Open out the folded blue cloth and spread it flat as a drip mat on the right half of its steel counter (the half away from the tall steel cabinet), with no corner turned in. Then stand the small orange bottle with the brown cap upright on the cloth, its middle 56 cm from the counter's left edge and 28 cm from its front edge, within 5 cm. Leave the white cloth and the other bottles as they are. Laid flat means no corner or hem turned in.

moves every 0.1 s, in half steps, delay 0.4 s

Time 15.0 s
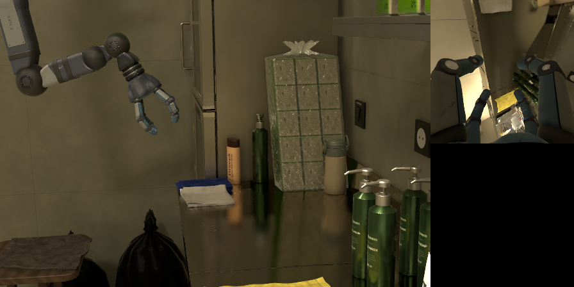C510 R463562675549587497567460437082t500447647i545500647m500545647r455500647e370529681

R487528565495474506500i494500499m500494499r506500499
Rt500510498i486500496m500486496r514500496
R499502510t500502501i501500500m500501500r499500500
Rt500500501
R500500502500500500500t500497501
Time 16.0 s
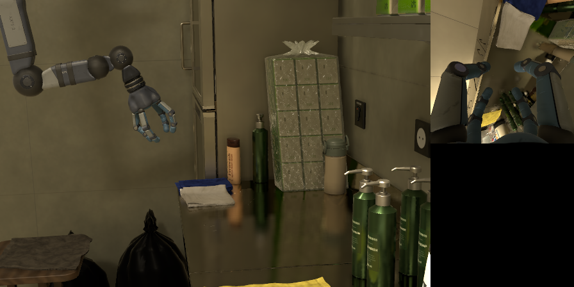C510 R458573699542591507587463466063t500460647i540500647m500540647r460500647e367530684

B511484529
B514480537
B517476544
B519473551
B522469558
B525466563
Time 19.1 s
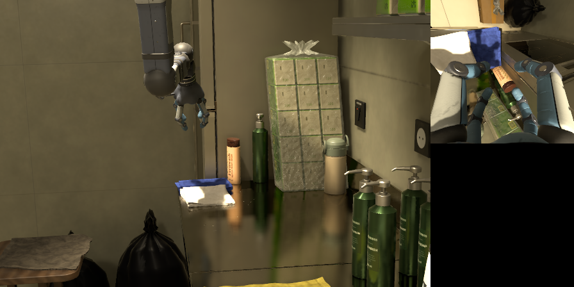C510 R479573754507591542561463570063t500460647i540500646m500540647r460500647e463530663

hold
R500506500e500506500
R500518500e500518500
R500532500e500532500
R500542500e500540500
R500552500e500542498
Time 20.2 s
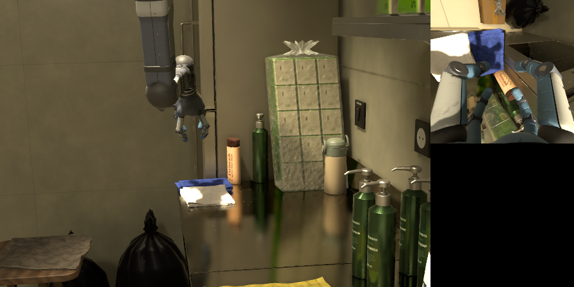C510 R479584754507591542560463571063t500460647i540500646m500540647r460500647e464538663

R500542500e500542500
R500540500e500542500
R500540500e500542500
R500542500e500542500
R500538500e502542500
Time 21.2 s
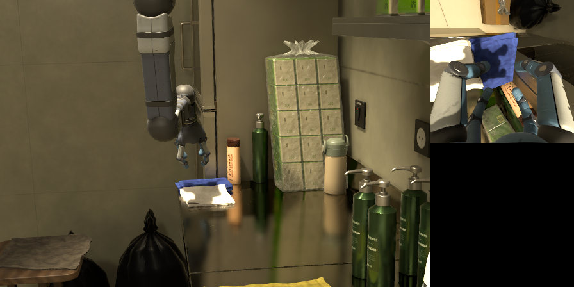C510 R479606754507591542560463571063t500460647i540500646m500540647r460500647e464561662

hold
R505514509486500502500
R512528517469500505500
R515530526465500506500
R514530520463502506500
R514530518463502506500
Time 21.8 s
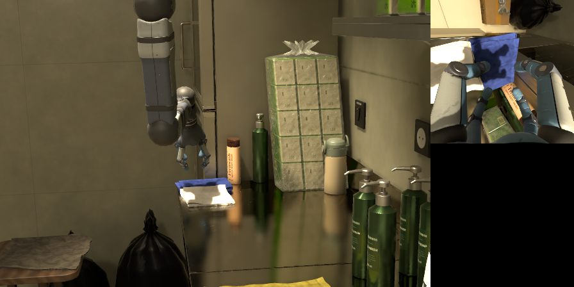C510 R479607754507591542560463571063t500460647i540500646m500540647r460500647e464564663

R516530520465502506500
R514532520465500508500
R514532520469500507500
R511532511492500501500
R504532498512500497500
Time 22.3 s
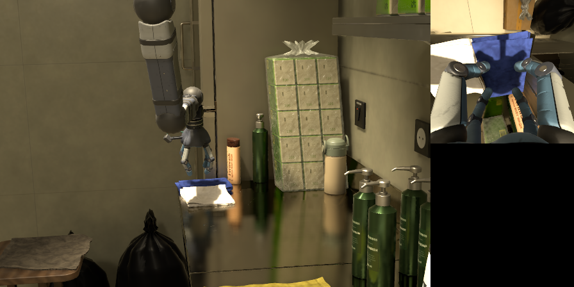C510 R483615758503599512562489578063t500460647i540500646m500540647r460500647e468558685

R499524492514500498500
hold
hold
hold
hold
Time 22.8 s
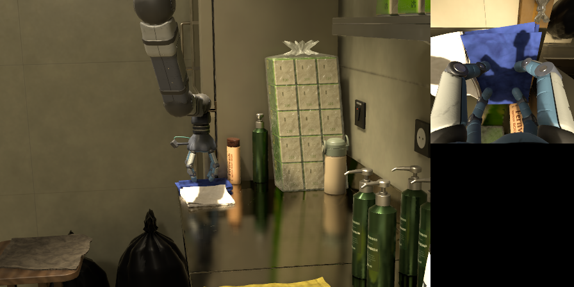C510 R485624761499600497562503578063t500460647i540500646m500540647r460500647e472551698

hold
R500502500
R500506500
R500510500
R500510500
R500510498
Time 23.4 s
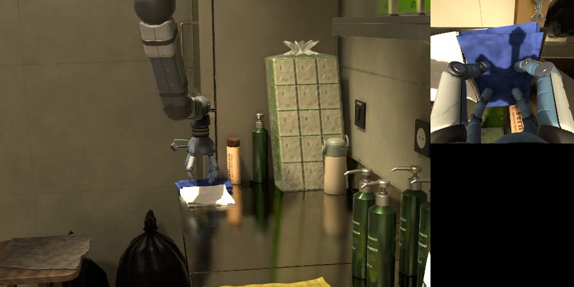C510 R485625761500600500562500578063t500460647i540500646m500540647r460500647e472552696

R500510500
R500512500
R500512500
R500512498
R500498498i501500501
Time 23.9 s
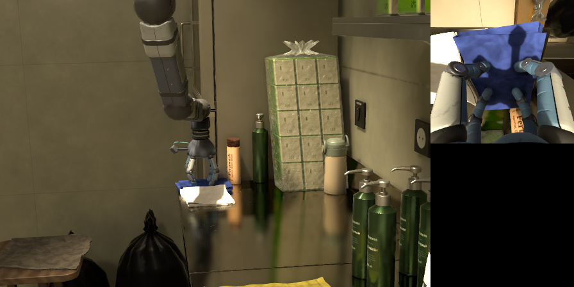C510 R485627761500600500562500578063t500460647i540500646m500540647r460500647e472552697

hold
Ri502501501m500502500r499501500
Rm500502500
hold
hold
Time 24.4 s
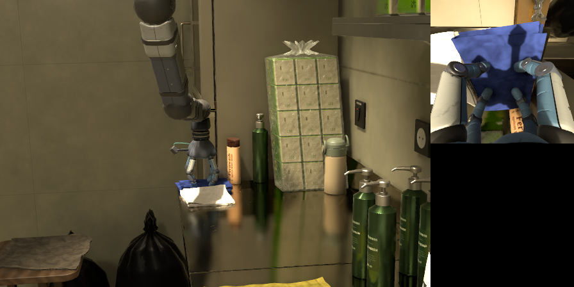C510 R486627761500600500562500578063t500460647i539500646m500539646r461500647e472551697

R498502498t500504500i497500500m500497500r503500500
R498504498t500505500i495500500m500496500r504500500
Rt500505500i495500500r504500500
R500504498t500505500i495500500m500496500r504500500
Rt500505500i495500500m500496500r504500500
R500506498t500505500i495500500m500496500r504500500
Rt500506500i495500500m500496500r504500500
Rt500506500i495500500m500496500r504500500
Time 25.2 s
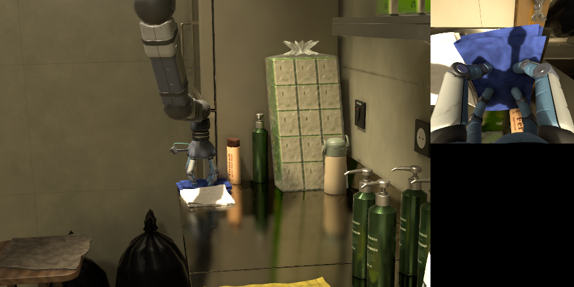C510 R485628761500600500562500578056t500465647i536500647m500537646r463500646e472551697

Rt500506500i495500500m500496500r504500500
Rt500506500i495500500m500496500r504500500
Rt500506500i494500500m500496500r504500500
Rt500506499m500496500r504500500
Rt500506499i494500499m500495500r505500500
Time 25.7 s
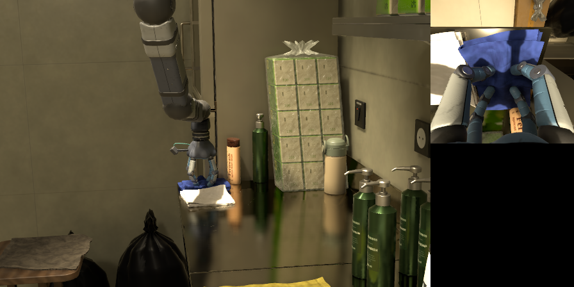C510 R485628761500600500562500578044t500472647i530500647m500532646r468500646e472551697

Rt500506499i494500499m500495500r505500500
Rt500505500i494499500m500495500r505500500
Rt500505500i494499500m500495500r505500500
Rt500506500i493499500m500494500r506500500
R498508496t500502499i492500498m500494499r506499499
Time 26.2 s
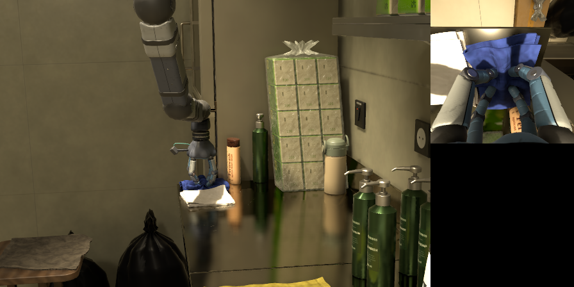C510 R485628761500600500562500578032t500479647i525501647m500528647r472500647e472551697

Rt500501499i497500498m500493499r507499499
R498506496m500492499r503499499
Rt500503499i495499498m500496499r504500499
Rt500517491i474500487m500477488r523500488
Rt500530481i458500471m500461472r541500472
Rt500536472i451500457m500453459r548500459
Rt500533474m500457463r545499462
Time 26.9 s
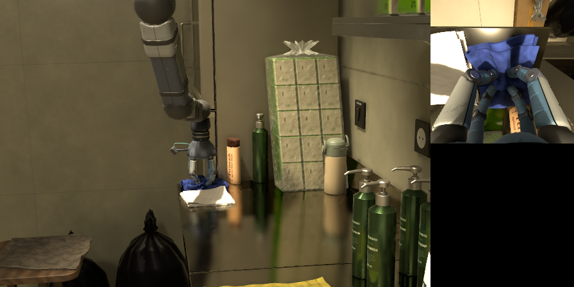C510 R486628762500600501562500578026t500482647i523500648m500524648r476500648e472551697

Ri454499459m500458464
Rr543499463
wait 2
R501482494502502498500
R501464490506502497500
R500456486512500497500
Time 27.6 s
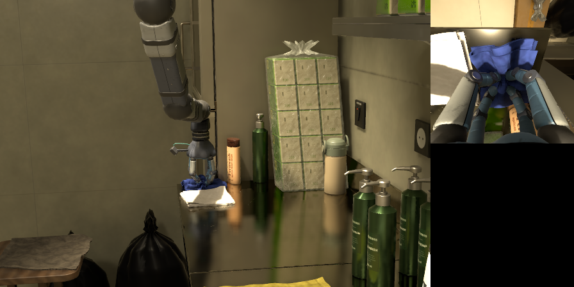C510 R485628761500600500562500578013t500488645i516501646m500517644r482501644e472551697

R502450484517500496500
R503442476521500494500
R503436470527500493500
R502434466531500491500i455498459
R502438466529500491500r543498464
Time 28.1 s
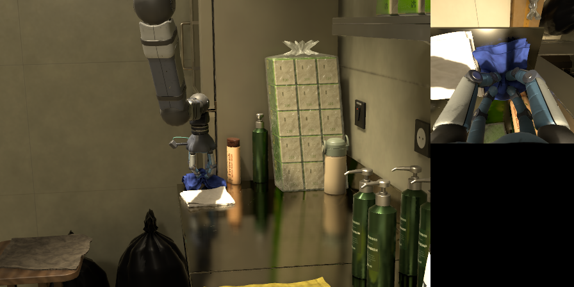C510 R486620760502600507563493578012t500488644i516502646m500517644r482501644e470555691

R502462478519500494500t500530476
R501486494508500499500
R502498502
hold
hold
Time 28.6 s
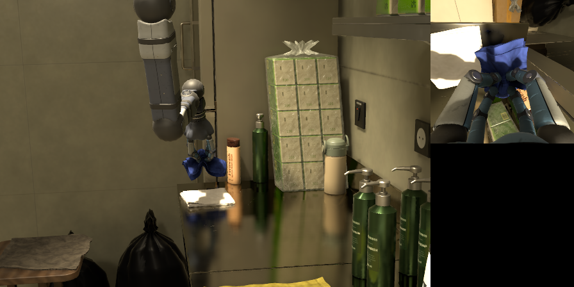C510 R486604752508595531562471573012t500489644i516502646m500517644r482502644e467562671

hold
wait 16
R523490454505500494500
R545480406505500489500
R555482383502500486500
R558482394500498486500
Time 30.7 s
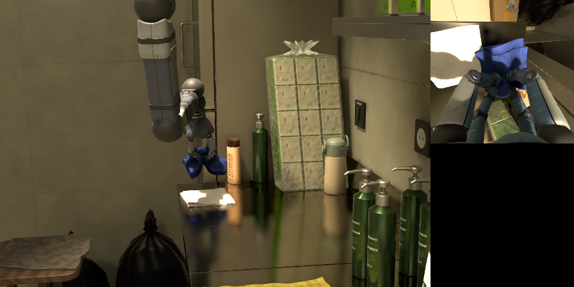C510 R487603752508594533562470573012t500489644i516502645m500517644r482502644e466563669

R564488394495500487500
R564494392489500489500
R566496393487500489500
R563498390485500488500
R549506385481500494500
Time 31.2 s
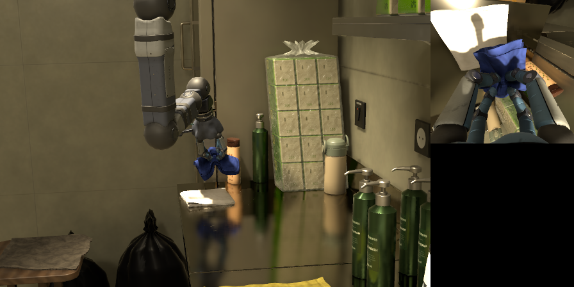C510 R498599731516592535558463572012t500489644i516502645m500517645r482502644e462565652

R531514383478500500500
R511522381475500505500
R495528379475498509500
R487534380478498516500
R484540388480498520500
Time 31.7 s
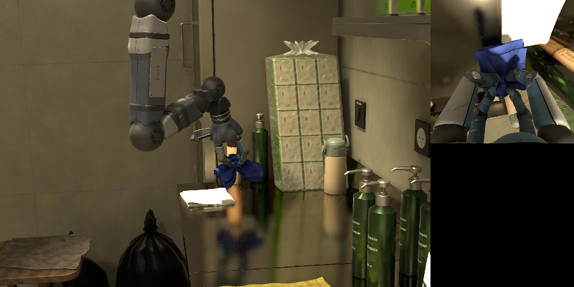C510 R513598701523594524555467577012t500489644i516503645m499517644r482502644e453564644

R485546414484498518500
R484550442490498515500
R486552462494498513500
R489552475495498511500
R496544485
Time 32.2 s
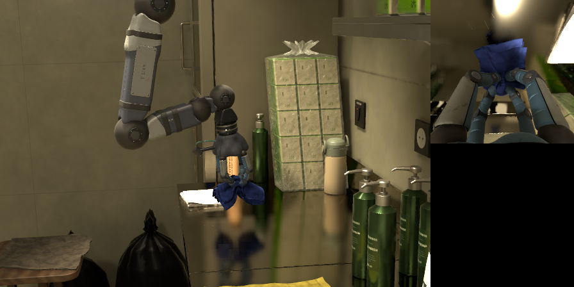C510 R512606669512599506555489583012t500488644i516502645m499516644r482501644e444562646

R497538494498500502500
R498534498
R500530500
R500520500
hold
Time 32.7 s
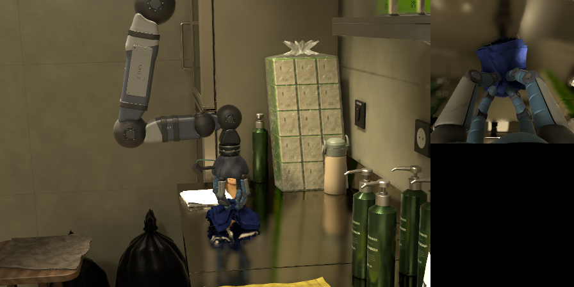C510 R509620659501600501554499584012t500488644i516502645m499516644r482500644e442562650

hold
hold
Rt500527479i459498465m501463469r540500468
Rt500511491i477498484m501479487r523500486
Rt500491500i503498498m501503500r499500499
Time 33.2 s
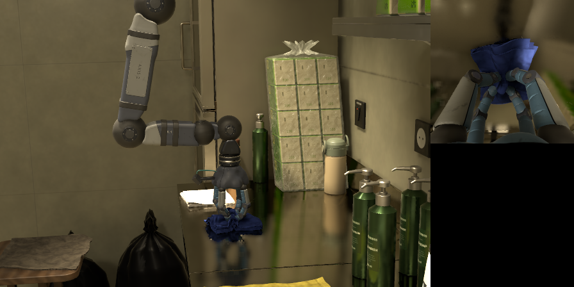C510 R509626658501600501554499584012t500488644i516502645m499516644r482500644e442562650

Rt500484502i513499501m501513503r489500502
Rt500484503i514499501m501515503r489501502
Rt500487502i512500501m501513502r490501502
Rt500496501i505500501m500506501r495500501
Rt500501500i500500501m500501500r499500500
R498490500t500506498i493500498m500492498r508500498
R498474500t500513495i483500493m500481493r518500493
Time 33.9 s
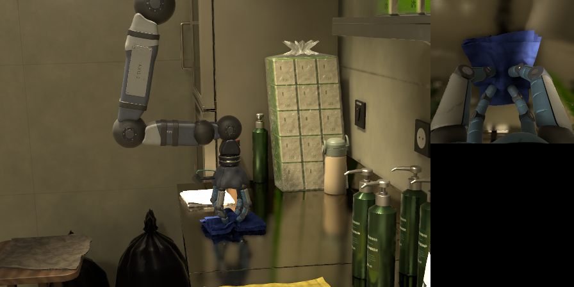C510 R509626658501600500554499584040t500471647i528500646m500528646r472500646e442562650

R494464499498500502500t500518492i475500488m500474488r526500488
R488462497t500497502i504500502m500505502r495500502
R476470495
R461486492i516500507
R453498491
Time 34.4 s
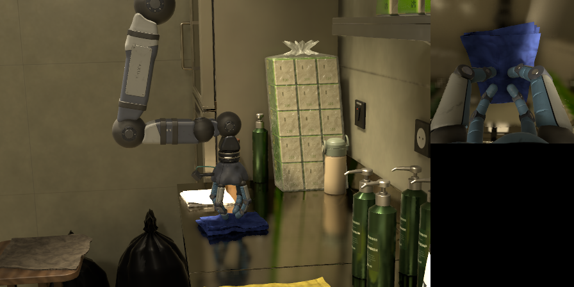C510 R508622658500600500554500584026t500477644i521500643m500520643r480500643e442562650

R449502490
R462502494
R482502496
hold
R500500500
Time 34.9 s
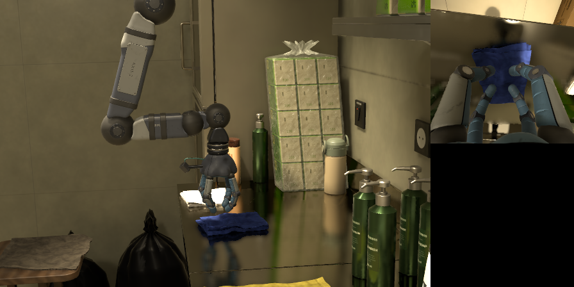C510 R499617656500600499554500584041t500471647i528500646m500528647r472500647e434560649

hold
R500504500t500504500i497500500m500496500r504500500
R502512500500498500500t500505500i495500500m500495500r505500500
R502516502t500502500i499500500m500499500r501500500
R504516502500498500500t500509496i487500495m500487495r513500495
R504520502t500501500i499500500m500498500r502500500
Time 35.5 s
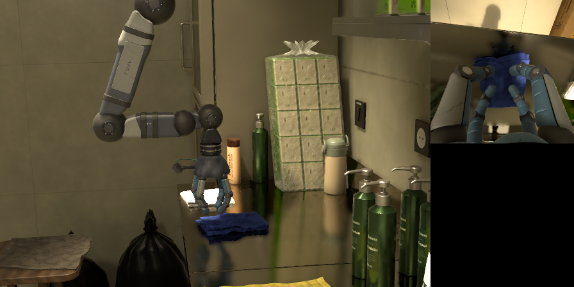C510 R496618656500600499554501584041t500471647i529500646m500529647r471500647e429558649

R504522502502498500500t500505498i494500498m500493498r506500498
R502524502t500509497i488500495m500488495r512500495
R500524500t500498501i503500501m500503501r497500501
R500520500i506500503
R500516500i509500504
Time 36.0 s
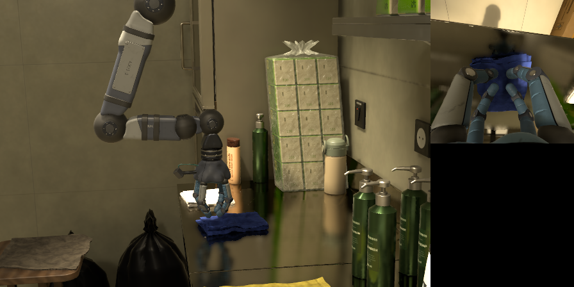C510 R496622656500600499553501585024t500479645i520500644m500520645r481500644e430558649

R500510500
Rr497500501
Rt500497501i503500501m500503501
Rm500503502r496500502
Rm500504502
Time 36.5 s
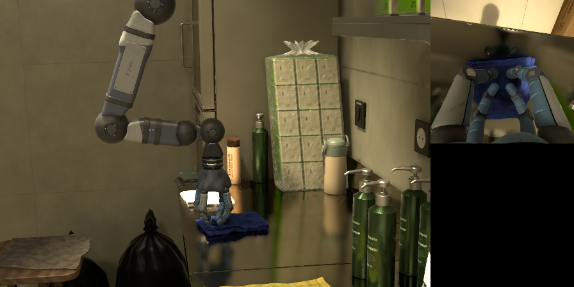C510 R496628656500600500553500585027t500478646i522500646m500521646r479500645e431558648

Rt500502501i499500501m500499501r500500501
Rt500503501i497500501m500496501r503500501
Rt500504501r503500501
Rt500505500i496500500m500495500r504500500
Rt500506500i495500500m500494500r505500500
Rt500506500i495500500m500494500r505500500
Rt500506500i495500500m500494500r505500500
Rt500506499i494500499m500493499r506500499
Rt500507499i493500499m500492499r506500499
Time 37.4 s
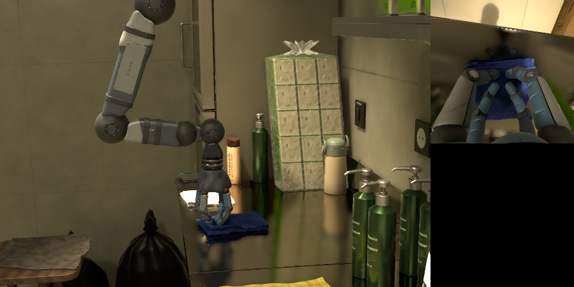C510 R496628656500600500553500585020t500482647i519500647m500519647r481500647e431558648

Rt500507499i493500499m500492498r507500499
Rt500506499i493500499m500497498
Rt500501499i492500499r507500499
Rt500503498i496500498m500495498r504500498
Rt500517490i476500485m500474485r524500485
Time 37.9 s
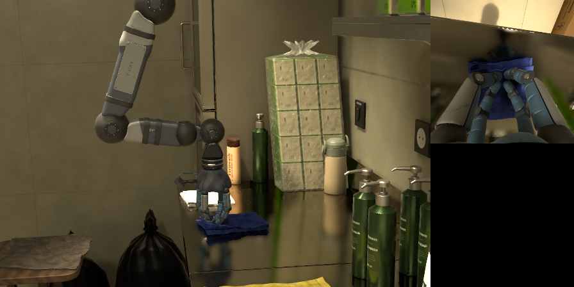C510 R497628656500600500553500585008t500490647i515500648m500513648r486500647e431558648

Rt500530479i460500466m500458467r539500467
Rt500537468i454500452m500451450r547500452
Rt500536469i457500455m500452451
Rr545499454
Rm500453452
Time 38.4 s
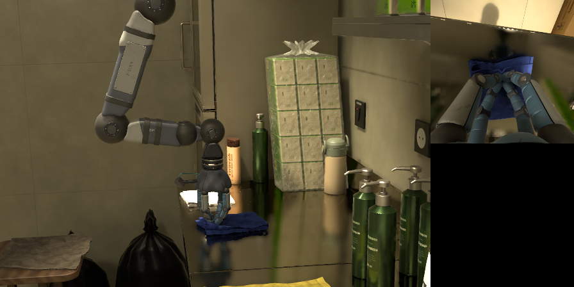C510 R497628656500600500553500585002t500492647i508500646m500511647r490501647e431558648

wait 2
R500500500t500531474i461499462m500456458r542499460
R500494500t500513488i480499483m500476480r523499481
R500490502t500490498i508499498m500504496r495499497
R500490502t500482501i518500502m500516500r484500501
R502488500t500480502i521501503m499519502r482501502
R502486500t500486502i516500503
R502488500t500496500i506500501m500506501r494500501
R500490500t500501500r499500500
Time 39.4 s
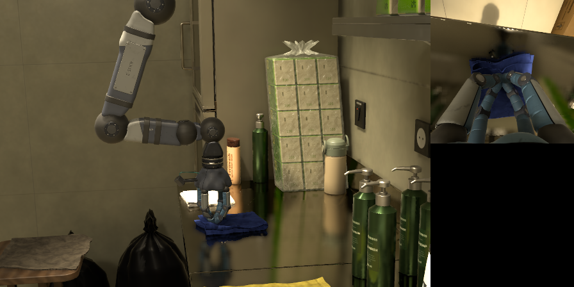C510 R497626656500600500553500585002t500491644i508500643m501509645r490499644e431559648

R502492500m500499500r501500500
Ri499500500
R500500500m500499500
hold
R498502500498500500500
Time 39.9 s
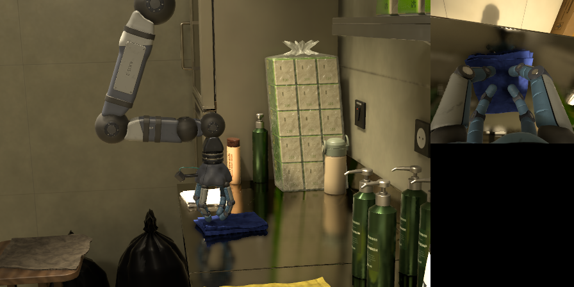C510 R497623657500600500553500585037t500473646i526500646m500527646r473500646e431559648

R492508495
R487514494500500498500
R488518497
R494520499
R500518500e501500524
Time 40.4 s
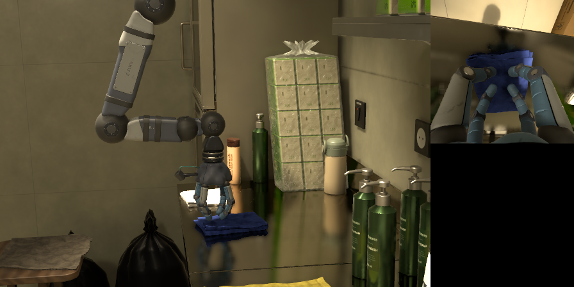C510 R497623656500600499553501585035t500474646i526500646m500526646r474500646e431559649

R500514498e504502535
Re504502523
hold
Ri500500501
Rr499500501
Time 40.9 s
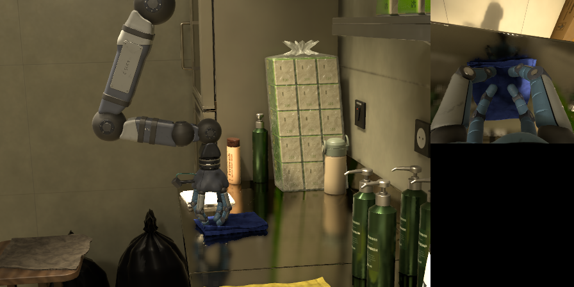C510 R495628656501600500553500585035t500474646i526500646m500526646r475500646e428558652

Rt500501501i499500501m500499501r500500501
Rt500504500i496500500m500496500r504500500
Rt500504500i495500500
Rt500505500i495500500m500495500r505500500
Rt500504500i495500500m500495500r504500500
Rt500505500i495500500r505500500
Rt500505500i494500500m500494500r505500500
Rt500505500i494500500m500494500r505500500
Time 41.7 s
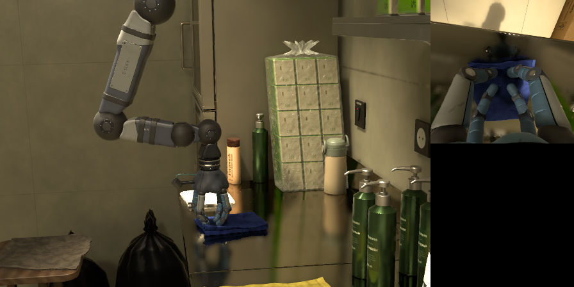C510 R495628656501600500553500585029t500478646i523500647m500523646r477500646e428558655

Rt500506499i498500499m500493499r506499499
Rt500506499m500493499r507499499
Rt500506500m500492499r507499499
Rt500506500m500498499r502500499
Rt500509495i486500494m500486493r514499493
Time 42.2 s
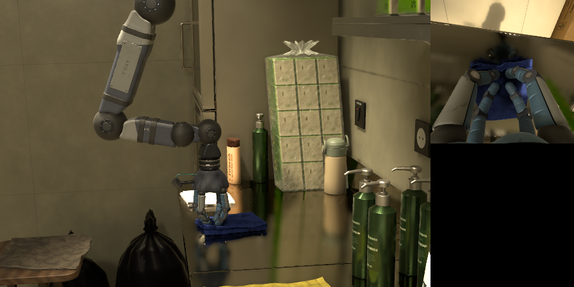C510 R495628656501600500553500585019t500483647i519500648m500519648r481501648e428558655

Rt500523485i466500480m499466478r534499478
Rt500533473i454500462m499454459r547499460
Rt500533472i456500460m499455457r546499457
hold
hold
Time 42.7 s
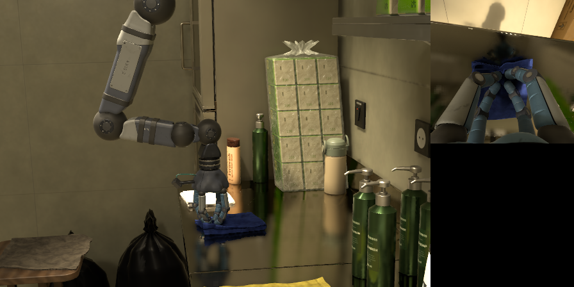C510 R495628656501600500553500585007t500489646i515500645m501513646r486501646e428558655

hold
R504486500500500502500e502502468
R508468503
R519462506
R527464509
R524476505
hold
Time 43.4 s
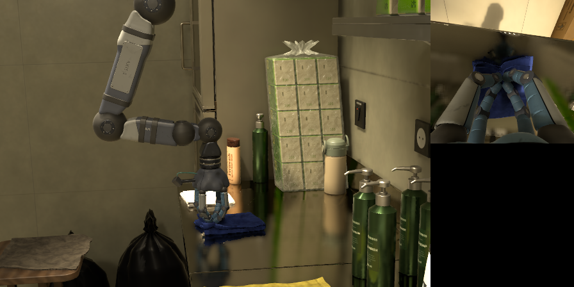C510 R495626656500600499553500585003t500491645i511500644m501510645r488501645e429558652

hold
hold
hold
hold
hold
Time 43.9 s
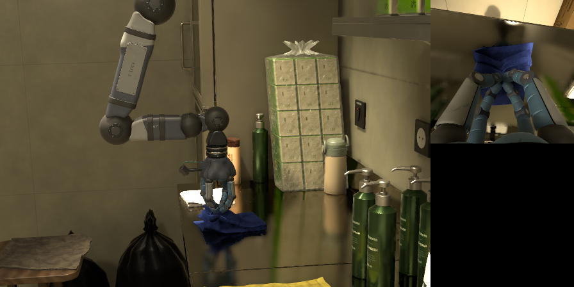C510 R500620657500600499553501585003t500491645i511500644m501510645r488501645e433560649

R500500500502500500500
hold
R508490503500500498500
R525464507501500494500
R541444509501500488500
R547436511502500486500
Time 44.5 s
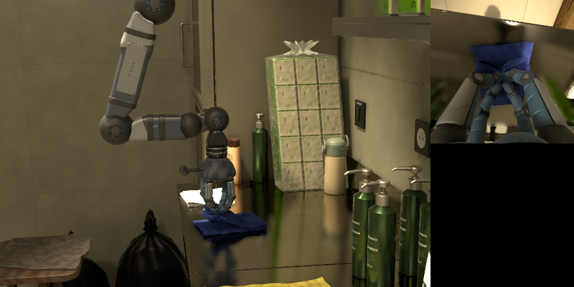C510 R500620657500600500553500585003t500491645i511500644m501510645r488501645e433560649

R549438512504500486500
R555444512504500486500
R561454515504500486500
R566464517503500488500
R572474518501500490500
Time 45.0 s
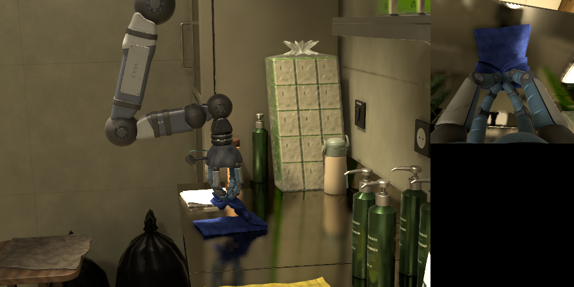C510 R507609659507600501552495585003t500491645i511500644m501510645r488501645e438561649

R576484519501500492500
R576496519
R579506517500500502500
R577516517499500508500
R574526518499500510500
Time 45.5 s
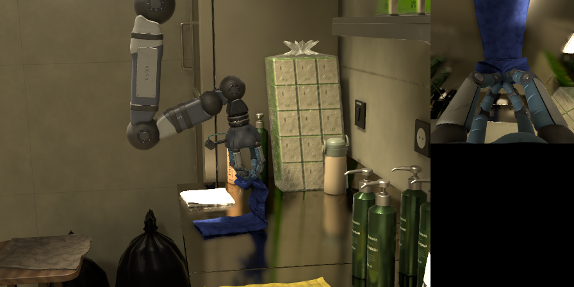C510 R525597663519598503551487585003t500491645i511500644m501510645r488501645e453564651

R566534517499498512500
R557538514499498510500
R549542510499500508500
R537546508499502508500
R535548508499500508500
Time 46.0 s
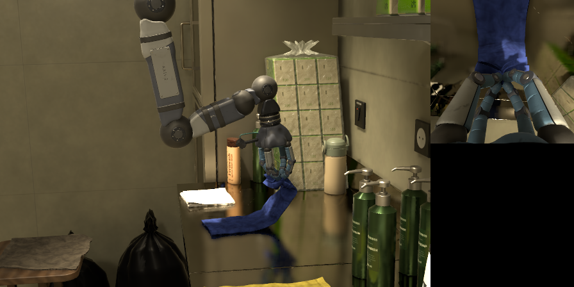C510 R546600668515599503552489585003t500491645i511500644m501510645r488501645e475564655

R531548508497500508500
R531548508497500508500
R531550508499500508500
R526542505499500506500
R512520503
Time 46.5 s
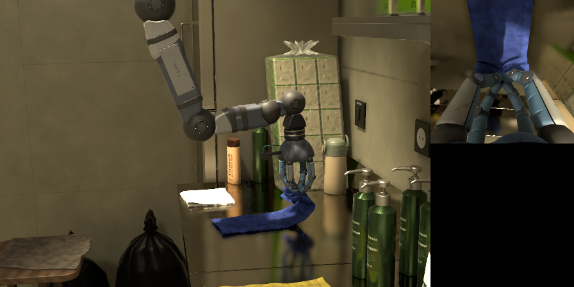C510 R558612671506600502552495585003t500491645i511500644m501510645r488501645e490560658

R502506500
R500500500
hold
hold
hold
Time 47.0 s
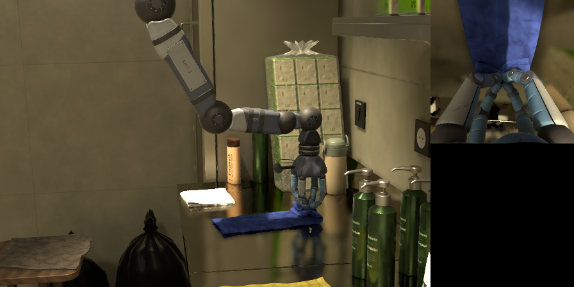C510 R565623672499600500553500585003t500491645i511500644m501510645r488501645e500556660

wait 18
Rt500530475i461500464m499460462r542499462
Rt500516488i476500482m499475481r526499481
Rt500495498i500501498m499501497r501499497
Rt500486501i512501502m499514501r489500501
Rt500486502i514501503m499516503r488500502
Rt500488503m500516504r488501503
Rt500497501i505500502m500506502r495500502
